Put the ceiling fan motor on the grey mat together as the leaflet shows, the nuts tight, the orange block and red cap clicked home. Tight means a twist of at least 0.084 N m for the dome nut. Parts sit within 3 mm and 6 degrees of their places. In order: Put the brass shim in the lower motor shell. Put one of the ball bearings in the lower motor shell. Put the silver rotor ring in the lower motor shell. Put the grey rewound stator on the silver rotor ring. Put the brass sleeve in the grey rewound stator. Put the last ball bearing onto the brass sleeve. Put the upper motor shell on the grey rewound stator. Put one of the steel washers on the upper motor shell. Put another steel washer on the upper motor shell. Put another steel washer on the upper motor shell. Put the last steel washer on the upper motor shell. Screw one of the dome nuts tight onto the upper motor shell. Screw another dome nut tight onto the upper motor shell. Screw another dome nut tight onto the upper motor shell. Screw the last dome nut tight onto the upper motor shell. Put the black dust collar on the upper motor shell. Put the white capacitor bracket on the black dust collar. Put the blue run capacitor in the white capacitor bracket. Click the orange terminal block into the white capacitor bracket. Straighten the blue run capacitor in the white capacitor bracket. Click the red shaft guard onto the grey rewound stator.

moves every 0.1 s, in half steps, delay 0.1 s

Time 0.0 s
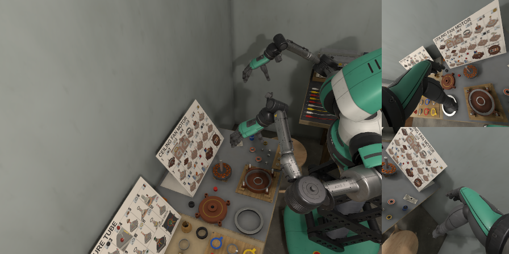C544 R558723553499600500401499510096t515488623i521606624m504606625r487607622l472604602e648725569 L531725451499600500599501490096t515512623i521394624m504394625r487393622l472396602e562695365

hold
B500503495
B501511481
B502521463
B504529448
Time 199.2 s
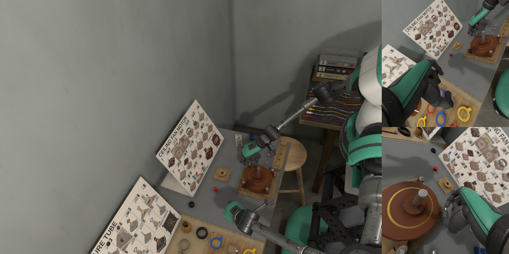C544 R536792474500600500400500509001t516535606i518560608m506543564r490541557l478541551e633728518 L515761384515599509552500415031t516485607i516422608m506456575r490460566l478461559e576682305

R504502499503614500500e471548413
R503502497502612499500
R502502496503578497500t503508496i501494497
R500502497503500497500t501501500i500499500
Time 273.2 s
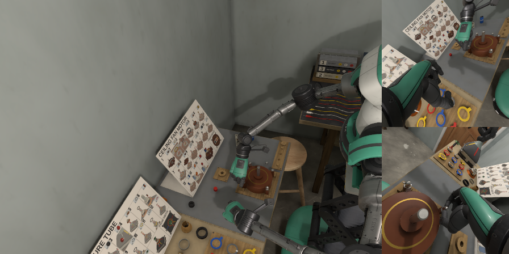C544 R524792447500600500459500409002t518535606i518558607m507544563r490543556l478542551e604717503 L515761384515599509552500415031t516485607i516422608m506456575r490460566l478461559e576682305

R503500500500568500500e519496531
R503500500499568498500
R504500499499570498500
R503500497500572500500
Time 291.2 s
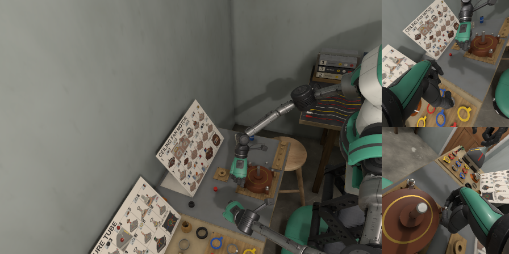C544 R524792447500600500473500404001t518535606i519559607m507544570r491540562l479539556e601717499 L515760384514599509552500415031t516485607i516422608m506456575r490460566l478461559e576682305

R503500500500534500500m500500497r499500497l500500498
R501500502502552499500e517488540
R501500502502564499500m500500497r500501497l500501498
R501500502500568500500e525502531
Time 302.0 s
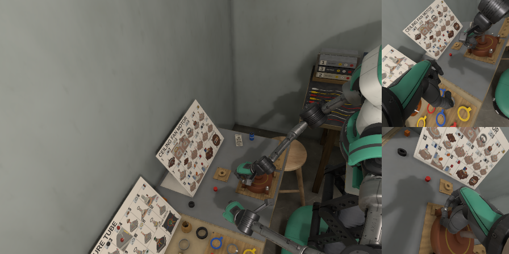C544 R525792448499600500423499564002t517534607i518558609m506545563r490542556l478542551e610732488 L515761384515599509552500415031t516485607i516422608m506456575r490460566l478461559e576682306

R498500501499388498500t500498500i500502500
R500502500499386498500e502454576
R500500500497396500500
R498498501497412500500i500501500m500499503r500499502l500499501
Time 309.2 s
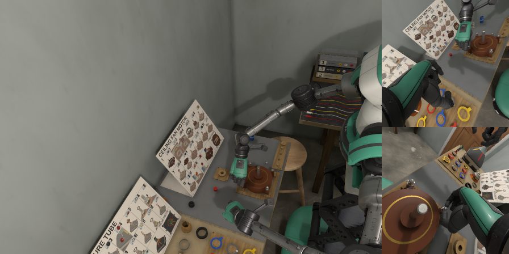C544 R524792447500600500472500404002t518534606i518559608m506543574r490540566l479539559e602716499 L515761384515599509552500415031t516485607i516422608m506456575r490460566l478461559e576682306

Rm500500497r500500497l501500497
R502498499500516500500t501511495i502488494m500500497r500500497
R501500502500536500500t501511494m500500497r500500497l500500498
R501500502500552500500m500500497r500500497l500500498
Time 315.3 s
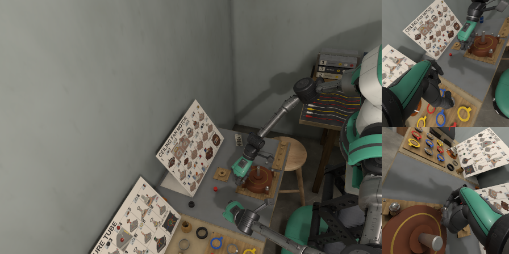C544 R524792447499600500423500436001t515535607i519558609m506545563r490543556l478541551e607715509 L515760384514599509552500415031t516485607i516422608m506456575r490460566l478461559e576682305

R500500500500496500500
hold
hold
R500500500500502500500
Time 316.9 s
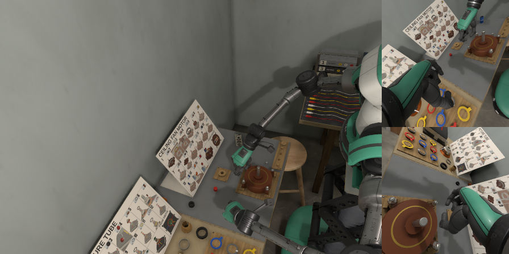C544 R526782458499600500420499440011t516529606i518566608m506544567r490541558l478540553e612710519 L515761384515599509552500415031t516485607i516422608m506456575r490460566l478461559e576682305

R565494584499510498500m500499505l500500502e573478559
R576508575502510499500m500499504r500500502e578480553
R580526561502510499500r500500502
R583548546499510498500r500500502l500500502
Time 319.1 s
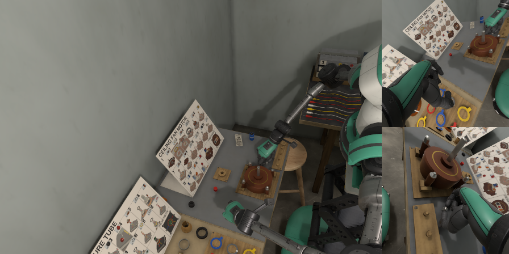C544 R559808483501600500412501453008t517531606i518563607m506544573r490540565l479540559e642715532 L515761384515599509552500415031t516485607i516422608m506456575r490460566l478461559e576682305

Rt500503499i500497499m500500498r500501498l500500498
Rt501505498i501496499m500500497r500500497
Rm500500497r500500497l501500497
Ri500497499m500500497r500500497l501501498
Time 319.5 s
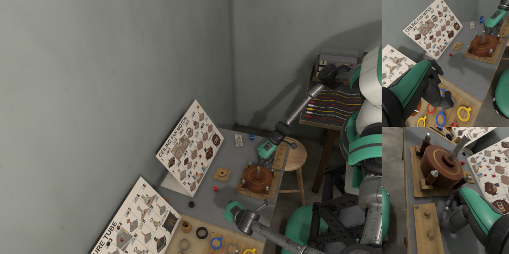C544 R559809483500600500412500453004t518533605i518560606m506544572r490540564l478540558e642716532 L515760384514599509552500415031t516485607i516422608m506456575r490460566l478461559e576682305

Rt500502500m500500497r500500497l501501498
Rt500502500i500497500m500500497r500500497l500500498
Rt500503499m500500497r500500497l500500498
Ri500496500m500500497l500500498
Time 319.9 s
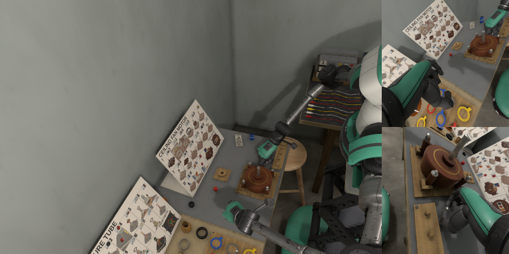C544 R559809483500600500412500453002t518534605i518559606m507544569r490540560l479540555e642716532 L515760384515599509552500415031t516485607i516422608m506456575r490460566l478461559e576682305

Rt500504499m500500497r500501498l500501498
Rm500500497r500501498l500501498
R501500502i501496498m500501498l500501498
R500482500500496500500t501505498m500501498r499501499
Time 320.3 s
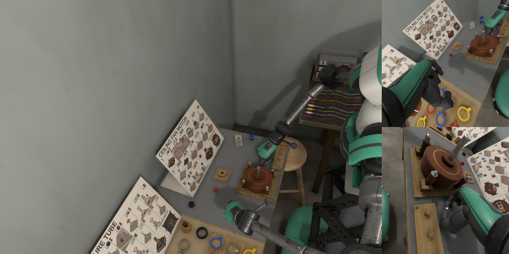C544 R559808483500600500412500453002t517534606i518559607m507544565r490541558l478541552e642716532 L515760384514599509552500415031t516485607i516422608m506456575r490460566l478461559e576682305

R499462496500492500500
R498456488500480500500e483462517
R499460483500468500500r500502499
R498460481500464500500
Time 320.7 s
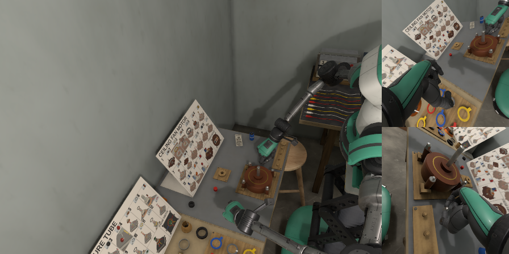C544 R559802482500600501417500444002t518534606i519559607m507545563r490542556l478542551e639709535 L516761384515599509552500415031t516485607i516422608m506456575r490460566l478461559e576682305

R498460478500462500500
R498462478500462500500
R498462478499462498500
R501464479499462498500
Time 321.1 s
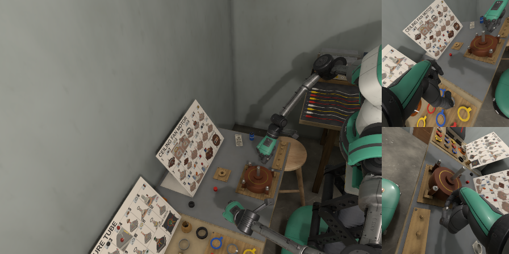C544 R559794478500600501433501426002t518534606i519559607m507545563r490543556l478542551e635703536 L515760384515599509552500415031t516485607i516422608m506456575r490460566l478461559e576682305

R500466477500462500500
R499474473500462500500
R498482468499462498500
R498490463499464498500
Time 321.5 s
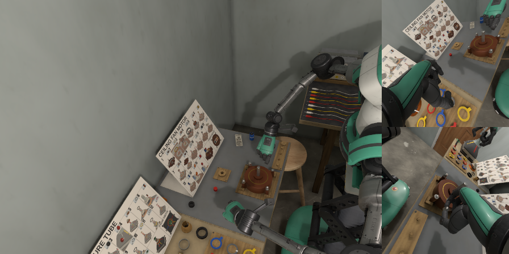C544 R559787472500600501457501410002t518534606i519559607m507545563r490543556l478542551e631702535 L515760384514599509552500415031t516485607i516422608m506456575r490460566l478461559e576682305

R499498460500464500500
R499508467498472501500
R501516479498482501500
R501514489500490500500
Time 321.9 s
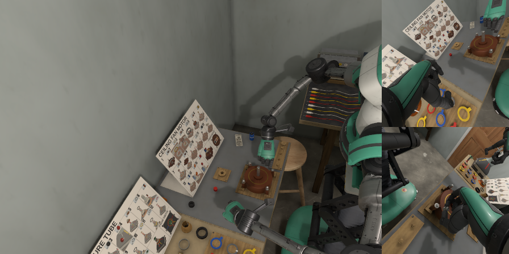C544 R559787465500600501481500402002t518534606i519559607m507545563r490543556l478542551e625705530 L515761384515599509552500415031t516485607i516422608m506456575r490460566l478461559e576682305

R500508497
R500504500
hold
hold
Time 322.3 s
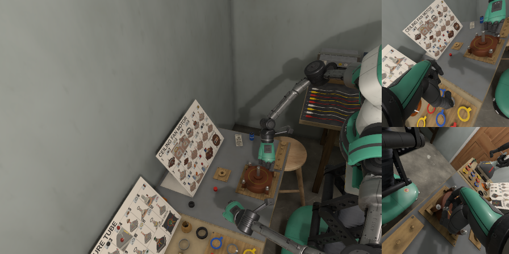C544 R559789463500600501485501401002t518534606i519559607m507545563r490543556l478542551e623707529 L515760384515599509552500415031t516485607i516422608m506456575r490460566l478461559e576682305

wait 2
R503502500t501508496i501493496m500500501r500500501
R506504498t501512494i502489494
R508504494i502488494
R508504494r500500499
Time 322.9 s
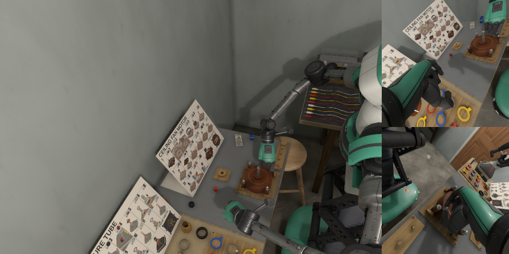C544 R560790463500600501485501401002t517535606i519559607m507545564r490543557l478542551e624707529 L515761384515599509552500415031t516485607i516422608m506456575r490460566l478461559e576682305

R508504494m500500499
R508504494t502513494
R506504495e498496501
R507504497e498496501
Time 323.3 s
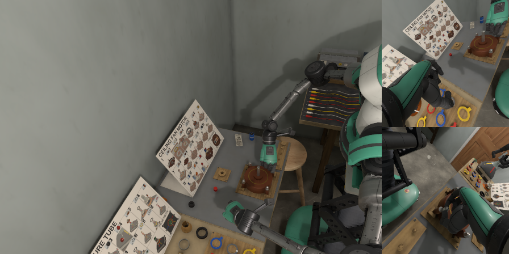C544 R561791462500600501485501401002t517535606i518558608m507545563r490543556l478542551e624707529 L515761384515599509552500415031t516485607i516422608m506456575r490460566l478461559e576682305

R505504496
R503504497
R502504499
R500504500
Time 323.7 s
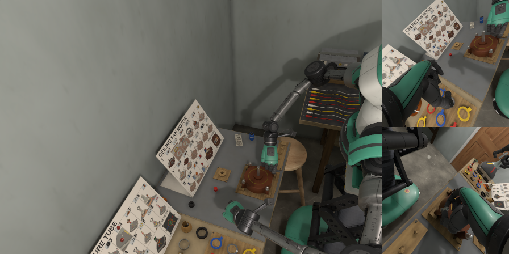C544 R562792461500600501485501401002t517535607i518558608m507545563r490543556l478542551e624707529 L515760384515599509552500415031t516485607i516422608m506456575r490460566l478461559e576682305

R500504500
R500504500
R500504500
R500500500
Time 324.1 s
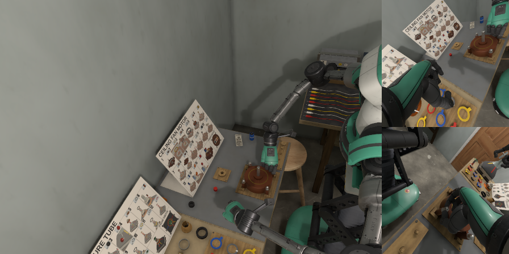C544 R562793461500600500485500401002t518535607i518558608m507545563r490543556l478542551e624708529 L516760384514599509552500415031t516485607i516422608m506456575r490460566l478461559e576682305

hold
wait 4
R500500500500520500500
R498500501500540500500
R500500503500558500500
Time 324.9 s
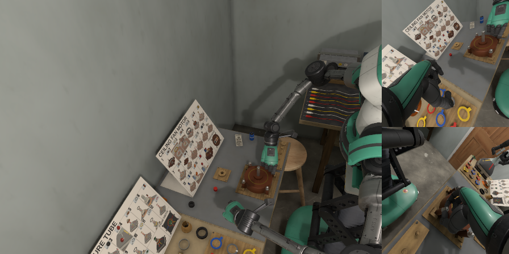C544 R562793461500600501471500404002t518535607i518558608m507545563r490543556l478542551e626707530 L515760384515599509552500415031t516485607i516422608m506456575r490460566l478461559e576682305

R501500502500568500500e540508514
R502498499499572498500e562542507
R502498499499576498500e578572491
R503500500502580499500e578580476
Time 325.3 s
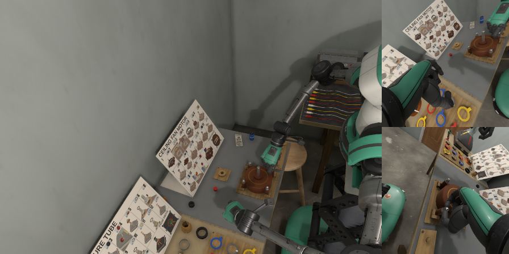C544 R562793462500600500432500426002t517535607i518558608m507545563r490543556l478542551e633710532 L515761384515599509552500415031t516485607i516422608m506456575r490460566l478461559e576682305

R503500500502588499500
R501500502503600500500
R501500502503610500500
R503500503503614500500e512576426
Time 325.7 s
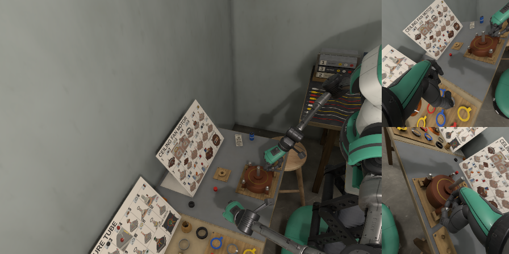C544 R562793462500600500400500496002t518535607i518558608m507545563r490543556l478542551e648730522 L516760384514599509552500415031t516485607i516422608m506456575r490460566l478461559e576682305

R503498503502612499500
R503498503502610499500
R501498502502572499500t500507496i501493496
R501498502502494499500t500501500i500499500e496494508
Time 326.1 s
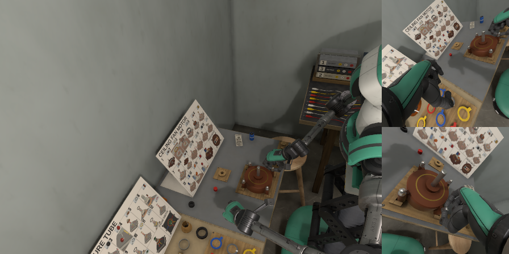C544 R563793462500600500422500562002t518535607i518558608m507545563r490543556l478542551e647742505 L515761384515599509552500415031t516485607i516422608m506456575r490460566l478461559e576682305

R500500503502428499500t500499500i500501500e510458569
R500500503500396500500t500498500i500502500
R500500500497388500500i500503500
R500500497497386500500
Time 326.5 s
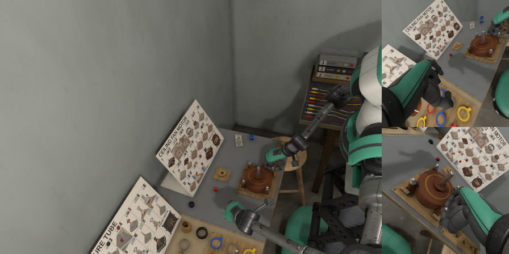C544 R562793462500600501401500513005t518532607i518560609m507545563r490543556l478542551e648735516 L516760384514599509552500415031t516485607i516422608m506456575r490460566l478461559e576683305

R500500497497392500500t500499499
R499498498497402500500e454428548
R498498501497412500500t500501500m500499504r500499502l500499501
R498498501497418500500t500501500i500500499m500499506r500498506l501498505
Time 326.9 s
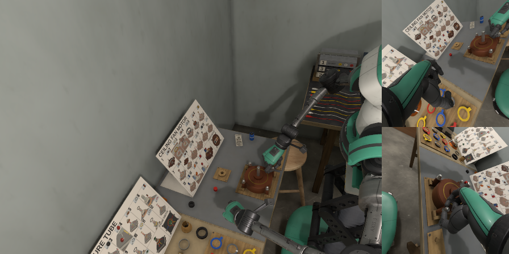C544 R562793462500600501419501441007t518531606i518562609m507545563r490543556l478542551e643721529 L515761384515599509552500415031t516485607i516422608m506456575r490460566l478461559e576683305

R498498501497420500500m500500507r500499505l500499504
R497498500497420500500t499502500i500497500m500500508r500499508l501499507
R500498497497430500500t499504500i500495500e457492485
R500498497497446500500t500504500i500500499r500499504
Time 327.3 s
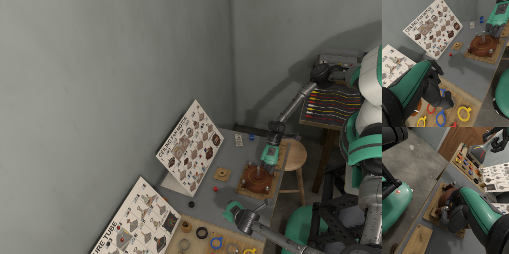C544 R562793462500600501465501406004t518533607i518561608m507544572r490541564l479539558e631712530 L515760384514599509552500415031t516485607i516422608m506456575r490460566l478461559e576683305

R502498499497486500500t500501498i500498498
R500498500500526500500t501506496i501493496m500500498r500500498l500500498
R501500502502558499500t501510494i502490495m500500497r500500497
R502500499502576499500t501506497i501493497m500500497r500500497l501500497e550516511
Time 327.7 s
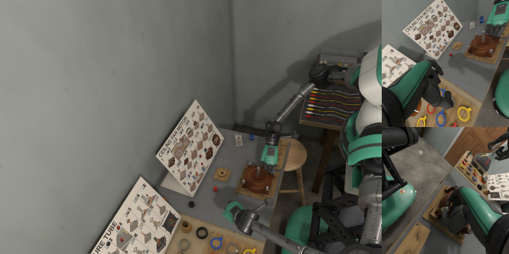C544 R562793461500600501466501406002t517535606i518559607m507544573r490540565l479539558e629712529 L515761384515599509552500415031t516485607i516422608m506456575r490460566l478461559e576682305

R503498497500584500500t500504498i501495498m500500497r500500497e576552495
R503498497500586500500t501506497i501494497m500500497r500500497l501500498e588578475
R503498500501590502500t501508496i501493496m500500497r500500497l500500498
R503500500503600500500t502509495i502492495m500500497r500500497l500500498
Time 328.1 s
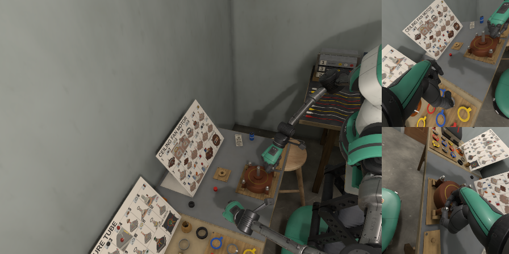C544 R562793462501600500418501443002t517534606i518559608m507544569r490540561l479539556e643721529 L515761384515599509552500415031t516485607i516422608m506456575r490460566l478461559e576682305

R501498502503610500500t501509495i502490494m500500497r500500497l500500498
R501498502503614500500t501510495i502489494m500500497l500501498
R503498500503614500500m500500497r500501498l500501498
R501498502503612500500t501511495i502488494m500501498
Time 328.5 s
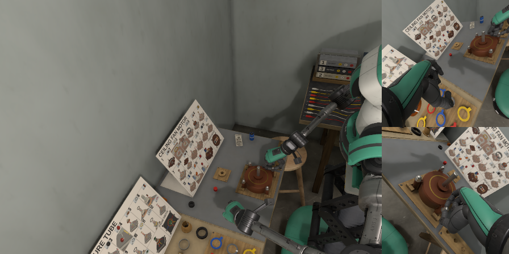C544 R562793462500600499404501529001t518535606i518559608m507544565r491540558l479540553e653740510 L516760384515599509552500415031t516485607i516422608m506456575r490460566l478461559e576683305

R501498502503596500500t501509496i502491495
R501498502503526500500t500503498i501497498m500500501e491510476
R498498501502450499500t500500499i500501500r500499501l500500501
R498498501500406500500t500499500i500502500
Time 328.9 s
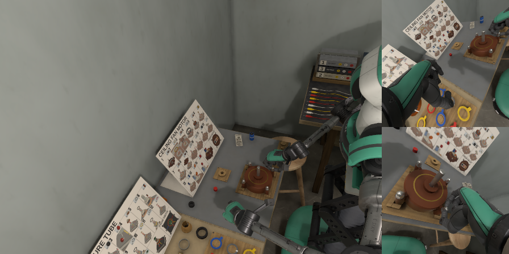C544 R563793462500600500417500555002t518534606i519559608m507544564r491541557l479540552e652745500 L515761383514599509552500415031t516485607i516422608m506456575r490460566l478461559e576682305

R500498500497390500500t500499500
R500498500497386500500e488426594
R499500498497388500500
R497500500498396501500i500500499
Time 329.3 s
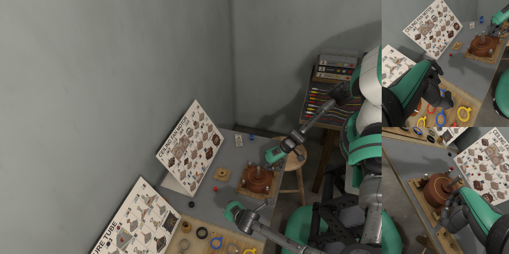C544 R562793462501600501402501479005t519533606i518561608m507544565r491540558l478540553e652733519 L516760384514599509552500415031t516485607i516422608m506456575r490460566l478461559e576682305

R497498500498404501500
R498498501497410500500
R498498504497412500500
R497498500497412500500t499503500i500498501m499500510r499500508l500499507
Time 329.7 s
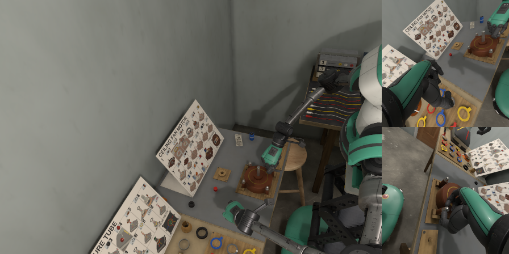C544 R562793462500600502439502421005t518533606i518561607m507544565r491540558l478540553e641720529 L515760384514599509552500415031t516485607i516422608m506456575r490460566l478461559e576682305

R499498498497426500500t499505500i500500501
R500498497497448500500t500501500e464496488
R499498498497488500500t500504498i500496498m500500501r500501500l501500500
R499498498500528500500t501508495i502491495m500500497r500500497l501500497
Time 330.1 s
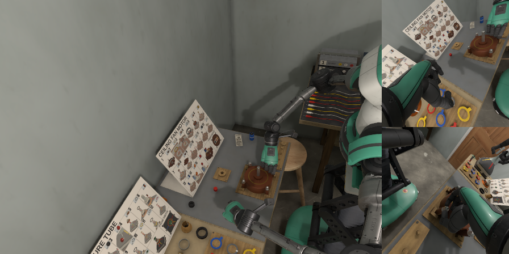C544 R562793461500600500480500402004t518534607i518561608m506544574r490540566l478539560e632717527 L515760384514599509552500415031t516485607i516422608m506456575r490460566l478461559e576682305

R502500499500564500500t501512493i502489493e547512511
R502498499500586500500t500507496i501493496m500500497r500500497l501500497e576542495
R503498497500596500500i501494497m500500497r500500497e593570472
R502498499502598499500t501508496i502493496m500500497l500500498e585572455
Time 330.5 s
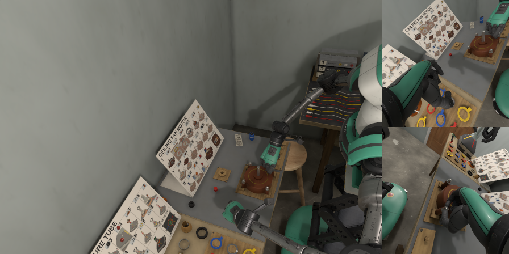C544 R562793462501600500436501423002t518535606i518560607m506544571r490540562l479539556e640721528 L515761384515599509552500415031t516485607i516422608m506456575r490460566l478461559e576683305

R502498499502602499500t501509495i501492495m500500497r500500497l500500498
R502498499503608500500t502510495i502490495m500500497l500500498
R500498500504614502500t502511494i502490494m500500497r500501497l500501498
R501498502503616500500t501512494i502489494m500500497l500501498
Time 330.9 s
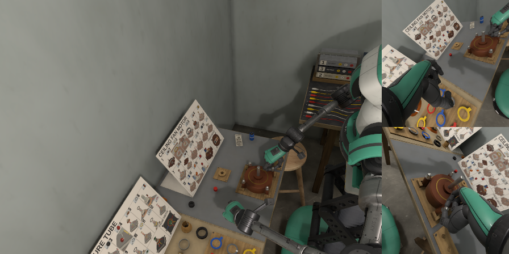C544 R562793462501600500401501489002t518535606i519559607m506544566r490540559l479540554e655735517 L515760384515599509552500415031t516485607i516422608m506456575r490460566l478461559e576682305

R501498502503614500500t501512494m500500497r500501498e501562386
R500498500503608500500m500501498
R500496500503556500500t500506497i501495497m500501500
R498498501502478499500t500500499i501500500m500500502r500500501l500500501
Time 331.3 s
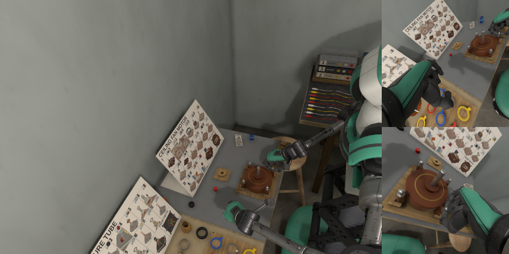C544 R563793462500600500422500562002t518535606i518559608m506545563r490541557l478541552e657749492 L515761383515599509552500415031t516485607i516422608m506456575r490460566l478461559e576683305

R497498503502420499500t500499500i501501500e508464586
R497498503500394500500t500499500
R498500501498388501500
R500500500497386500500
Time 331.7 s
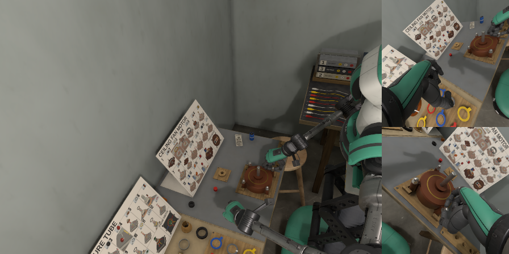C544 R562793462500600501400500508004t519534606i519560608m506544565r490541558l478541553e658743506 L516760384514599509552500415031t516485607i516422608m506456575r490460566l478461559e576682305

R498500501497390500500
R497498503497398500500
R497498503497402500500
R498500501497402500500t500500499
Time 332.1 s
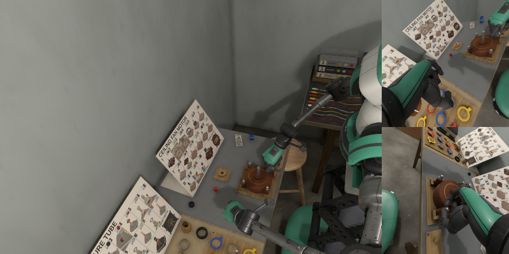C544 R562793461500600502424501435004t518534606i519560608m506544565r490541558l478541553e650729523 L515761384514599509552500415031t516485607i516422608m506456575r490460566l478461559e576682305

R498498501497406500500t499500500i499497500m500499509r500500508l501498507
R499498498497422500500t499503499i499498499
R499498498497442500500t500508497i501493496m500500504r500500504l500500503
R499498498497468500500t501512495i502490494m500500497r500500497l500501498
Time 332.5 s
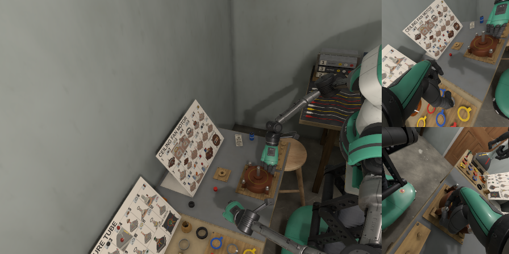C544 R562793461500600501476501403002t518534606i518560608m506543573r490540565l479539559e637723525 L515761384515599509552500415031t516485607i516422608m506456575r490460566l478461559e576682305

Rr500500497l501500497
R502498499500498500500t500509496i501492495m500500497r500500497l501501498
Rt501510495i502491495m500500497r500500497l501501498
R502498499500502500500t500505498i501494497m500500497l500500498
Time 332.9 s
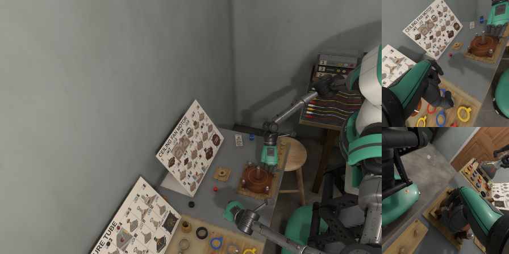C544 R562793461500600500485500401001t518536606i518560608m506543569r490540561l479540556e634723524 L515760384514599509552500415031t516485607i516422608m506456575r490460566l478461559e576682305

R500498500500520500500m500500497r500500497l500500498e509494511
R500498500502542499500t500506496i501493496m500500497l500500498
R500498500502568499500t500507496r500501498l500501498
R502498499500590500500m500501498l500501498e575532494
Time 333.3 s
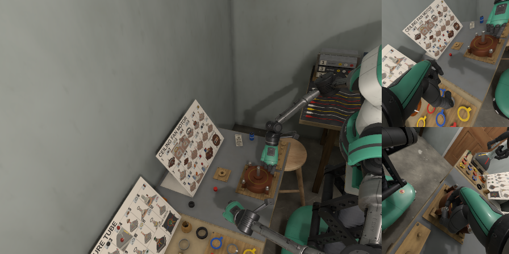C544 R562793461500600501464501407001t518535606i518559608m506543565r491540558l479540553e636723525 L515761384515599509552500415031t516485607i516422608m506456575r490460566l478461559e576683305

R502498499500602500500t501509496i502492496r499501498e596566459
R500498500502606499500t501511495i502490495m500501499r499501499l500501499e589574439
R501498502503610500500t501512494i502489494m500501499
R501500502503612500500t501513493i502488493r500502499
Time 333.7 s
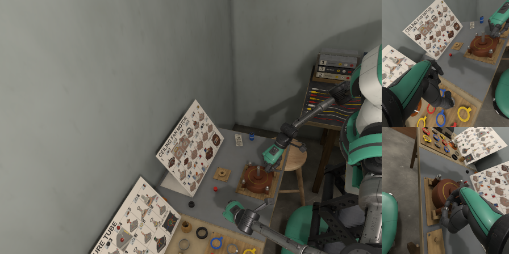C544 R562793462501600500410501456001t518535606i519559608m506544563r490542557l478541551e653733519 L516760384514599509552500415031t516485607i516422608m506456575r490460566l478461559e576682305

R500500503503614500500
R500500503503614500500
R500500503503612500500e495550379
R501498502503600497500t501510495i501490494
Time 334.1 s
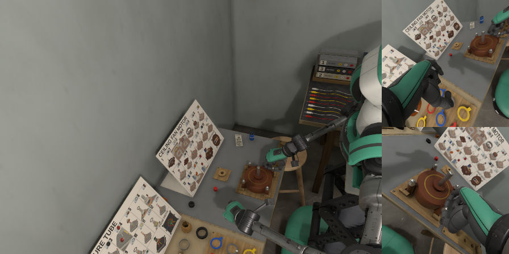C544 R563793462499600499407500537001t518535606i519559608m506545563r490543556l478542551e662746498 L516760384514599509552500415031t516485607i516422608m506456575r490460566l478461559e576682305

R500498503502534499500t500504498i500496498
R498500501502456499500t500499500i500501500
R498500501500408500500t500499500
R500500503499390498500t500498500i500503500e498450622
